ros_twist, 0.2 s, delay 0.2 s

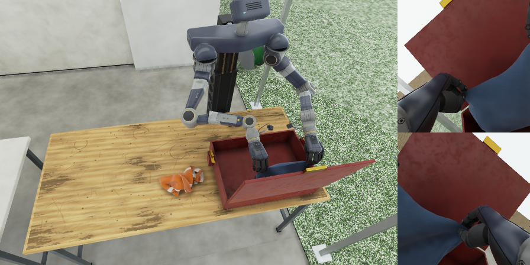R 641 -70 223, 48 2 -88, 88 -7 48, 0, tips 19 46 121, 21 61 126, 5 58 126, -12 51 122, -27 53 110. L 672 171 224, 46 -10 -88, -86 20 -47, 0, tips 14 -57 117, 24 -62 126, 4 -51 122, -13 -52 122, -28 -54 109. Base. Camera 1092 -559 1262, -57 19 -80, 28 96 3

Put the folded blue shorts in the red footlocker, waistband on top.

right_twist: {linear: {x: -0.050, y: 0.007, z: -0.038}, angular: {x: 0.01, y: 0.06, z: 0.00}}
right_gripper: {position: 0.000}
right_thumb: {thumb_x: 0.000, thumb_y: 0.000, thumb_z: 0.000}
right_index: {index_x: 0.000, index_y: 0.000, index_z: 0.000}
right_middle: {middle_x: 0.000, middle_y: 0.000, middle_z: 0.000}
right_ring: {ring_x: 0.000, ring_y: 0.000, ring_z: 0.000}
right_little: {little_x: 0.000, little_y: 0.000, little_z: 0.000}
left_twist: {linear: {x: -0.048, y: 0.004, z: -0.035}, angular: {x: 0.01, y: 0.06, z: 0.00}}
left_gripper: {position: 0.000}
left_thumb: {thumb_x: 0.000, thumb_y: 0.000, thumb_z: 0.000}
left_index: {index_x: 0.000, index_y: 0.000, index_z: 0.000}
left_middle: {middle_x: 0.000, middle_y: 0.000, middle_z: 0.000}
left_ring: {ring_x: 0.000, ring_y: 0.000, ring_z: 0.000}
left_little: {little_x: 0.000, little_y: 0.000, little_z: 0.000}
cmd_vel: {linear: {x: 0.000, y: 0.000}, angular: {z: 0.00}}
